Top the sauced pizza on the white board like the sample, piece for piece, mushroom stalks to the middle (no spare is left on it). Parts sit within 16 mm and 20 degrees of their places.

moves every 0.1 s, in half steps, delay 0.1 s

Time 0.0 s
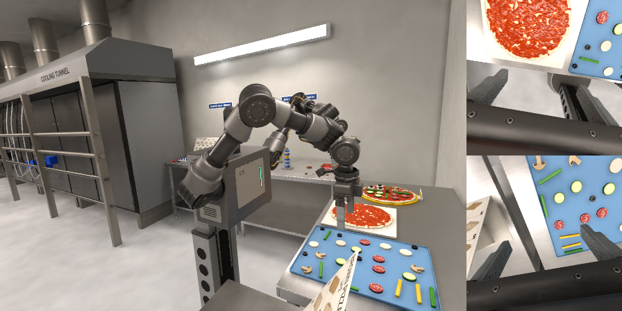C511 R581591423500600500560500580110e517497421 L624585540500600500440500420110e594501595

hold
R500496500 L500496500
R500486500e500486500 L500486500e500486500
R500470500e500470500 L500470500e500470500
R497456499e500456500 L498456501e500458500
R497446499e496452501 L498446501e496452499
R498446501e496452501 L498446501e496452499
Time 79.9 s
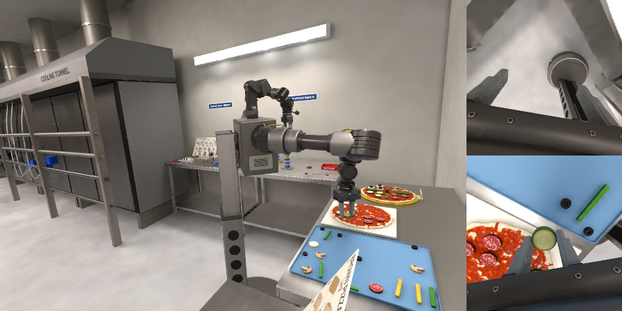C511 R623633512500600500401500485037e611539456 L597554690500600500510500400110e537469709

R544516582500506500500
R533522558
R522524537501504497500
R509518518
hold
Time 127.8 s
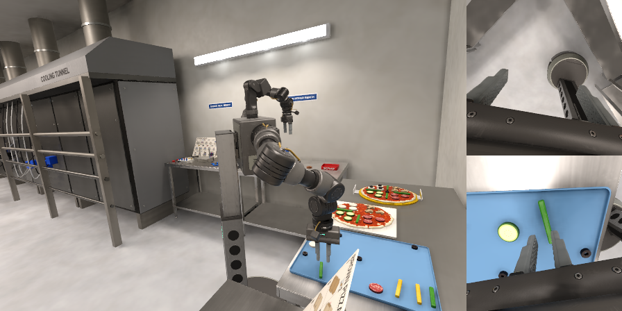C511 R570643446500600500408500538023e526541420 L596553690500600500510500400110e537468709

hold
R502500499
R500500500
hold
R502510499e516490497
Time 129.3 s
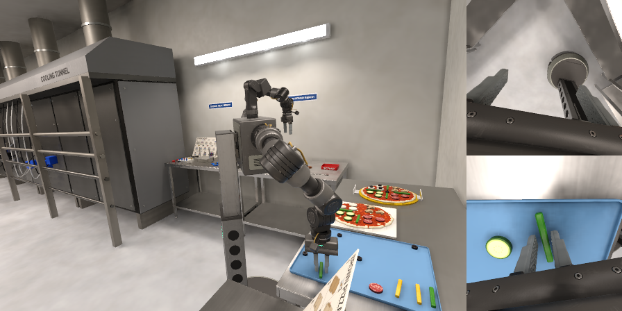C511 R569652445500600500406500535020e532539420 L596553690500600500510500400110e537468709

hold
hold
R500482500500500500497
R503464503e485486499
R519450512500494500500e497486499
R538444525500484500500
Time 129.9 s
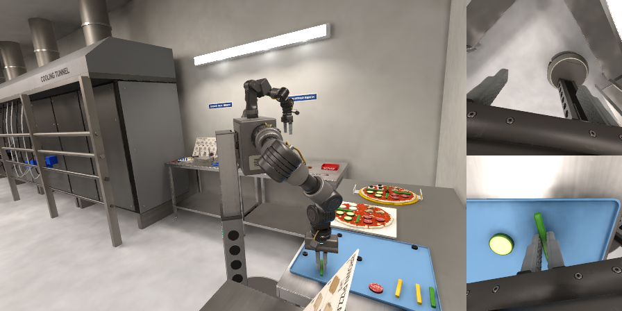C511 R569648445500600500407500536010e530538420 L597553690500600500510500400110e537468709

R563450539500476500500
R582462552501472502500
R593472559501470502500
R593478560500470500500
R590482564500470500500
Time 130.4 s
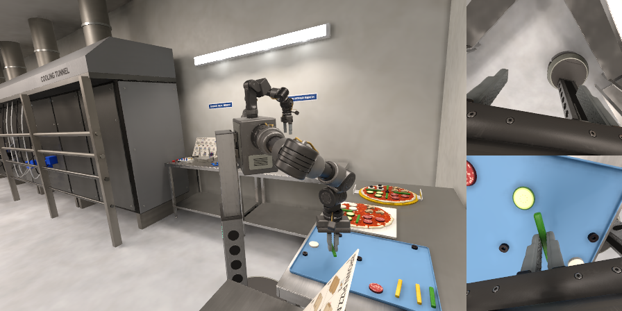C511 R586637455500600500401500516010e546538420 L596553690500600500510500400110e537468710

R589486566500468500500
R589488566500468500500
R587490567500470500500e610496542
R588492569500470500500
R588494569500470500500
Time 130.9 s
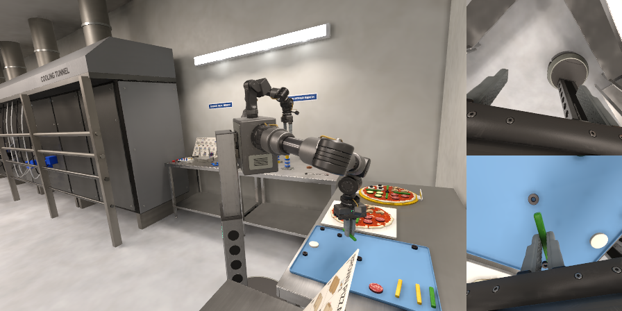C511 R609633472500600500401500488010e575540428 L596553690500600500510500400110e537468710

R584496570500470500500
R583496573499470498500
R581496573499468498500
R582498575500468500500e579498574
R582500575502470499500e574496578
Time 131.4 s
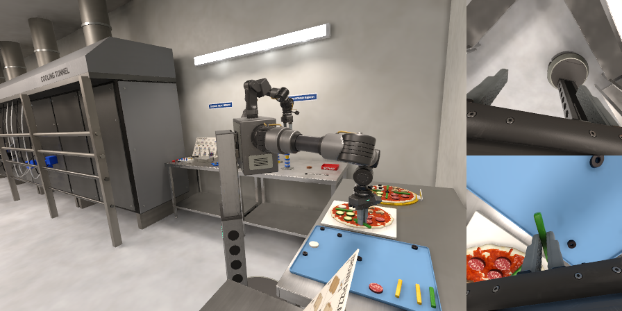C511 R631632490500600500408500461010e600540444 L596553690500600500510500400110e537468709

R580502578502470499500e569496582
R577504579499470498500
R575506580499470498500
R574506582499468498500
R574508582500468500500
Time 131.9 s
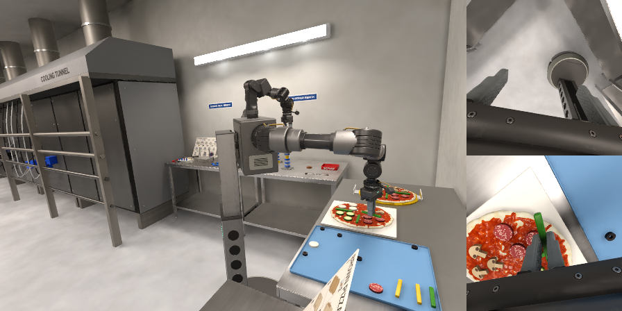C511 R651633510500600500422500438010e618540466 L597553690500600500510500400110e537468709

R568512578500470500500
R559516572500470500500
R543520557501476497500
R530520538501482497500
R514514516
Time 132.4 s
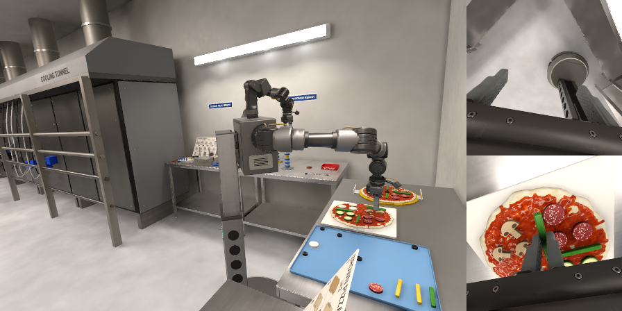C511 R668637529500600500441500420010e628542490 L597554690500600500510500400110e537468709

hold
hold
hold
hold
R500516500500498500500
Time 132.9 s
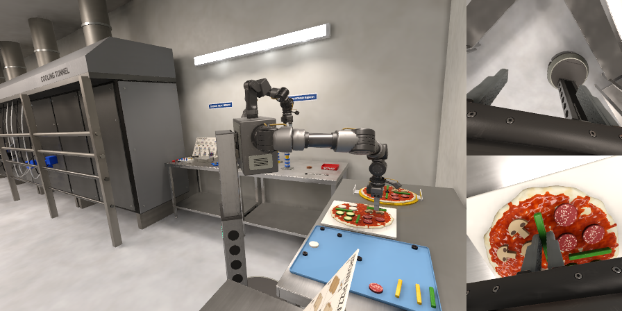C511 R669639531500600500444500417010e629543494 L596553690500600500510500400110e537468709

R500532500
R499540498
R502532499
R500524500
R500512500500500500507
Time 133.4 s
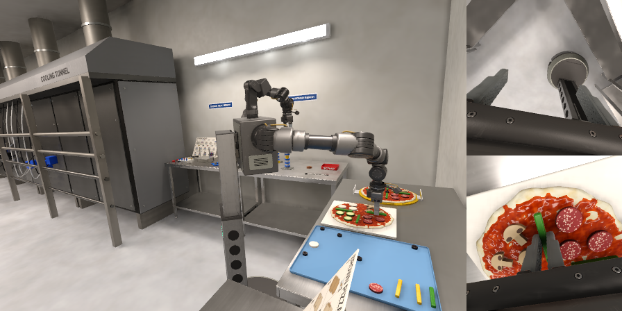C511 R670645531500600500444500417010e629548495 L597553690500600500510500400110e537468709

hold
hold
hold
hold
hold
R500482500
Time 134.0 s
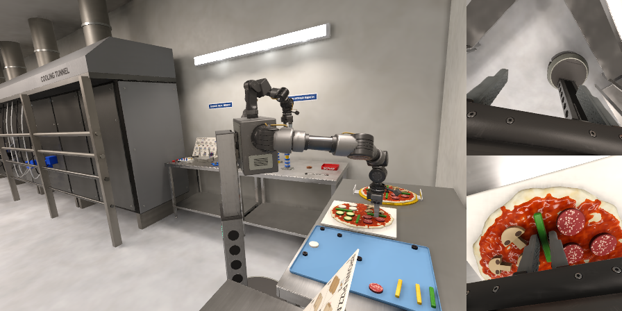C511 R670647531500600500444500417017e629549496 L597553690500600500510500400110e537468709

R498466494500500500540
R493454473500500500540e496464463
R486454443500500500540e489460440
R480460412500502500540
R475472394500502500540
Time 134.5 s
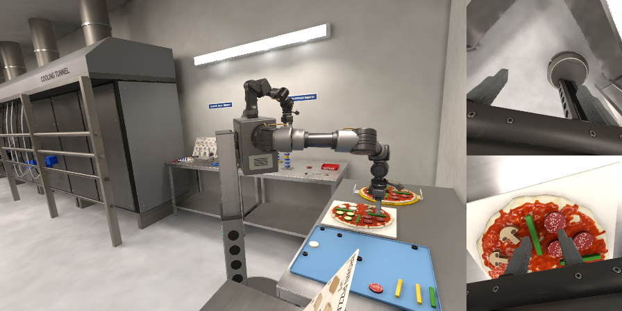C511 R668638523500600500444500417050e628543489 L597554690500600500510500400110e537468709

R472480385500500500538
R472486385
R472490385
R472492385
R472494385e451486426
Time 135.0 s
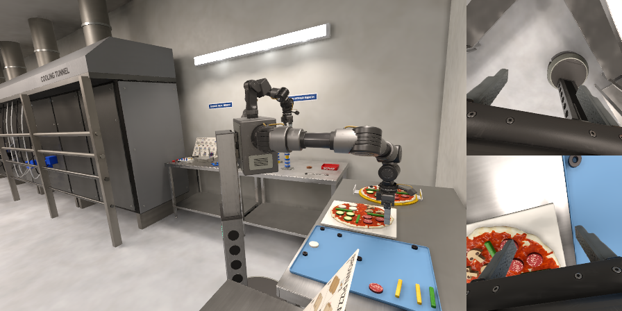C511 R661633494501600500444500417095e617538464 L597553690500600500510500400110e537468709

R472496385
R472498385500502500500
R473502387
R474502384
R475504386
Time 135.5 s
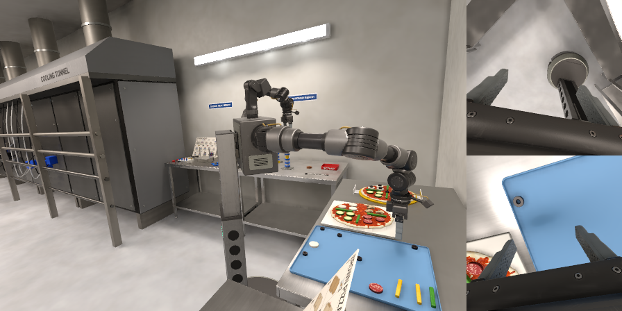C511 R653633464501600500443501418095e603536447 L596553690500600500510500400110e537468709

R472506385
R472508385
R473510387e471498476
R474512384e477500483
R475518386
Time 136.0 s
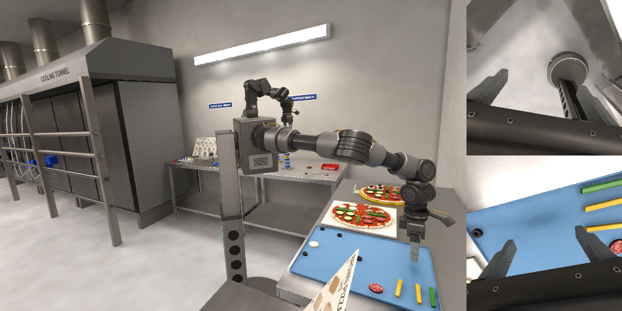C511 R646635435500600500443501418095e593537438 L596553690500600500510500400110e537468710

R473522388498502501500
R477526398e501536502
R478534408
R484540436
R492536460
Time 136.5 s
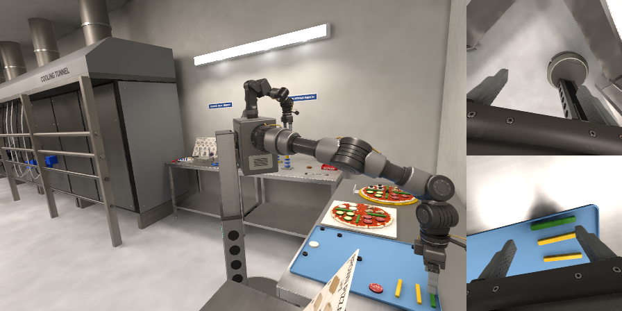C511 R640642409500600500443500418095e592544437 L596553690500600500510500400110e537469709

R497524484
hold
R500500500
hold
hold
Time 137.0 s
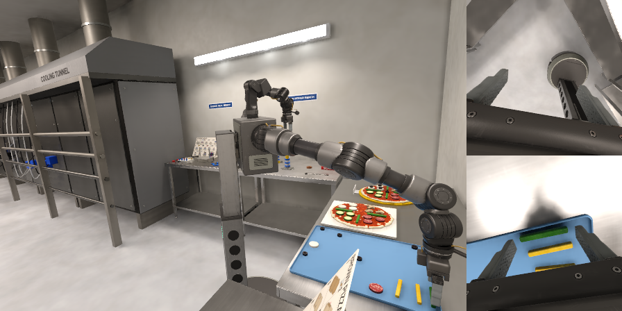C511 R639646405500600500443500418095e594549440 L596553690500600500510500400110e537468709

R498506505
R496512508
R496520506
R496524501
R498522501
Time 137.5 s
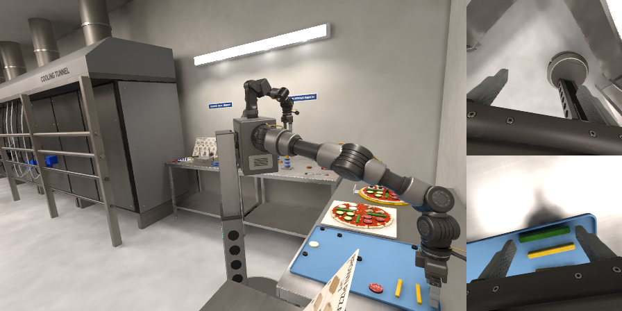C511 R639649406500600500443500418095e593549440 L596553690500600500510500400110e537468709

R500514500
hold
hold
R501498502500500500487
hold
R500500500
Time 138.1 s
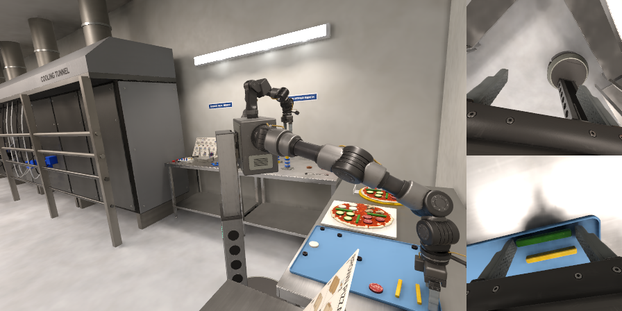C511 R638652406500600500443500418095e594552441 L596553690500600500510500400110e537468709

hold
hold
hold
R500484500
R499464504
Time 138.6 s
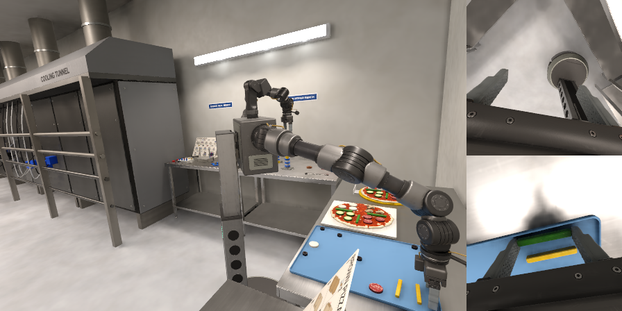C511 R638651406500600500443500418083e594552441 L596553690500600500510500400110e537468709

R504450524
R508446552
R512450583
R514462601
R518472612
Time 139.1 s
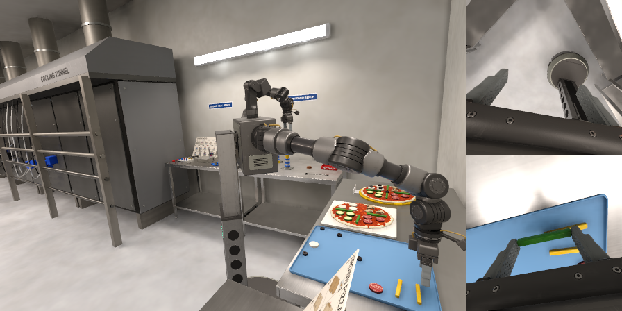C511 R640639418500600499443500418083e589542435 L596553690500600500510500400110e537468709

R519480614e511480507
R517484615
R517486615
R518488617
R517490615
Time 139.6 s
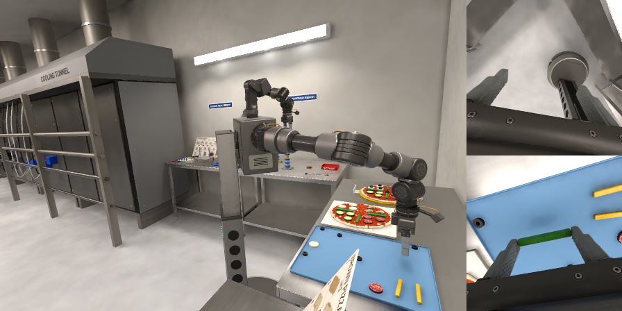C511 R645635448500600499443499418083e591538437 L597553690500600500510500400110e538468710

R518492617
R517494615
R517494615502498499500e555494547
R517494615e555494553
R519494614
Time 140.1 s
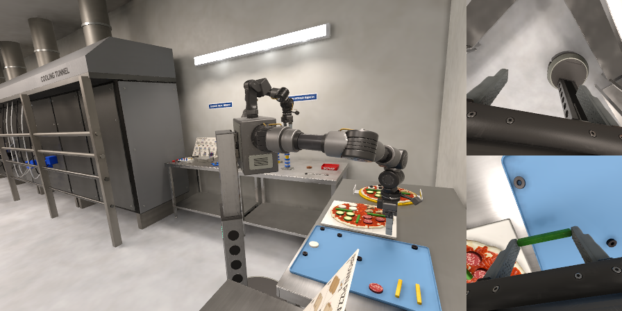C511 R650633478501600500443500418083e603538446 L597553690500600500510500400110e537468710

R518498617
R518500617
R517500615
R519500614
R517502615
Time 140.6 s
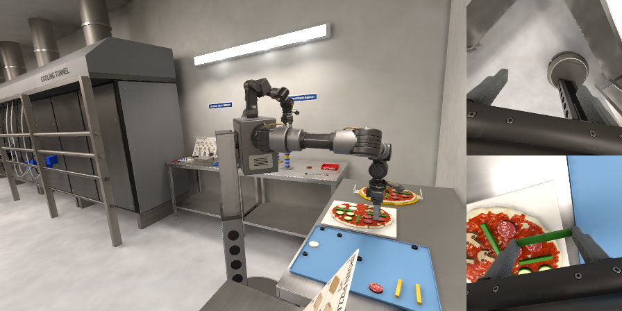C511 R655632508501600500443500418083e617539464 L597553690500600500510500400110e537468709

R517504615
R518504617500498500500e540494602
R518506617e537486610
R519506614e528492609
R518512610
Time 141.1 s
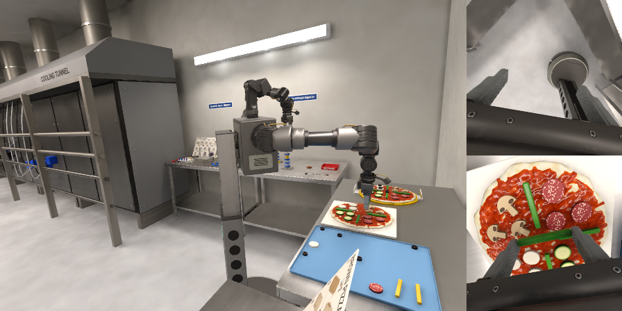C511 R660634537500600500444500417083e628539489 L597554690500600500510500400110e537468709

R515514597
R510520575
R507520549
R504514524
hold
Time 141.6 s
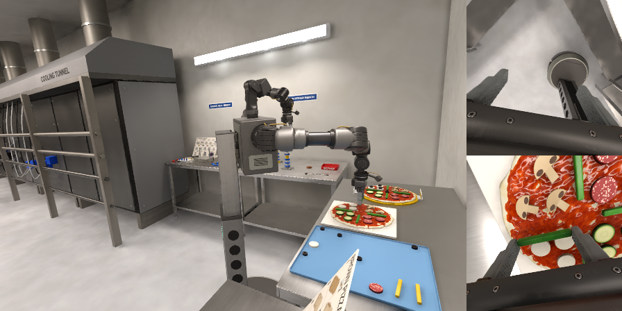C511 R663638557500600500444500417083e631543511 L597554690500600500510500400110e537468709

hold
hold
R500500500
R500508500
R500524500
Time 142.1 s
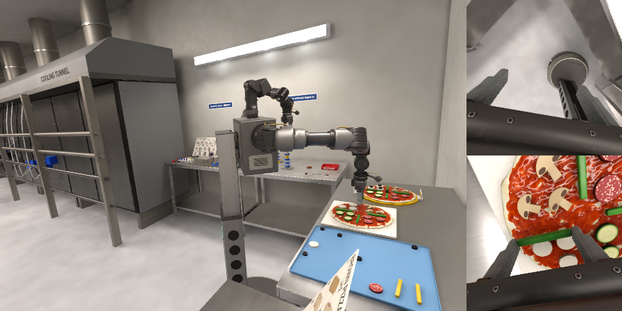C511 R663638557500600500444500417083e631544512 L596553690500600500510500400110e537468709

R500536500
R500536500
R500528500
R500518500
R500508500500500500508
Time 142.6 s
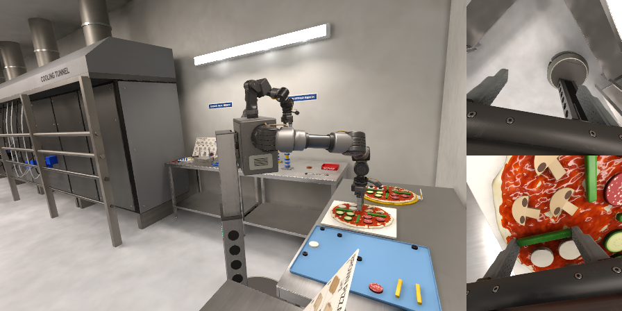C511 R663646557500600500444500417083e631549514 L597553690500600500510500400110e537468709

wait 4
R500500500
hold
hold
R500482500
R499464496500500500460
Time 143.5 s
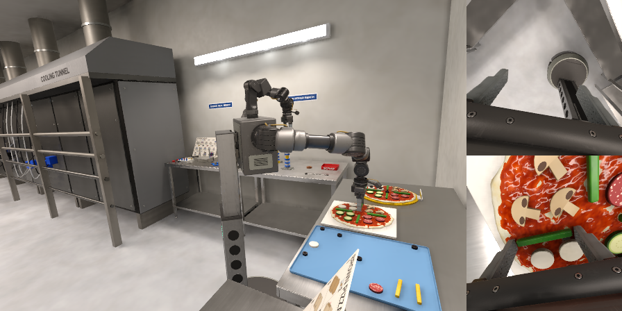C511 R663647558500600500444500417091e630549515 L596553690500600500510500400110e537468709

R487452475500500500460
R472454451500500500460
R460462423500500500460
R452472405501500502470e484474389
R446480396e477474385
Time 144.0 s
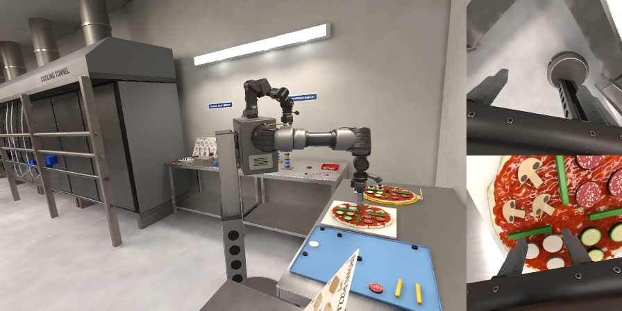C511 R658637549501600500444500417048e630543501 L596554690500600500510500400110e537468710

R446486396
R447490398
R444494397
R444496397
R444500397
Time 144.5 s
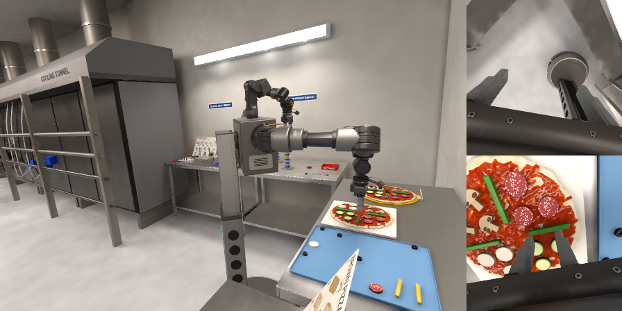C511 R645633522500600500444500417033e622538473 L597553690500600500510500400110e537469709

R447500398500500500500
R447502398
R446504396e425498414
R445508398e421496420
R447512398
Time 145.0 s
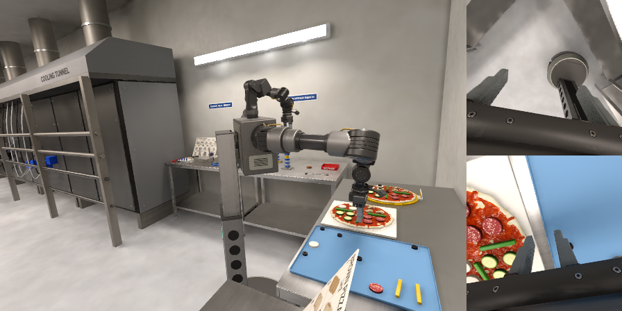C511 R630633496500600500444500417033e604538448 L597553690500600500510500400110e537469709

R447514398
R447518398
R448522400
R453530408
R456536418
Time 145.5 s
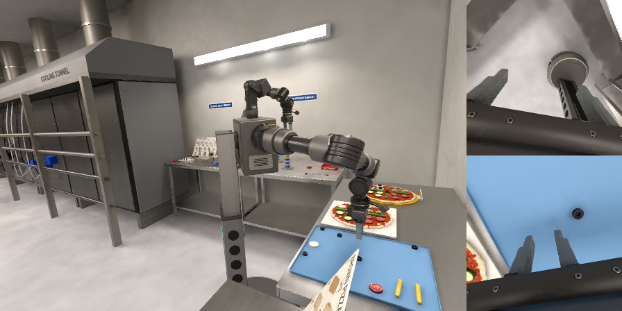C511 R617637470500600500444500417033e581539430 L596553690500600500510500400110e537469709

R469538443
R482538466
R495524485
hold
hold
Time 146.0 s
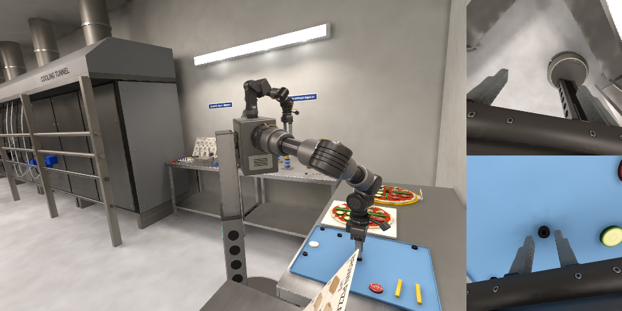C511 R610646457500600500444500417033e570542426 L596553690500600500510500400110e537469709

hold
hold
R501518502
R501534502
R500532500
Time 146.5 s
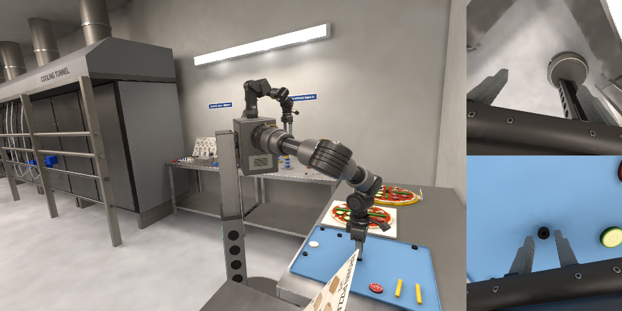C511 R610647457500600500444500417033e571542426 L596553690500600500510500400110e537469709

R500516500
hold
hold
R498500501500500500485
hold
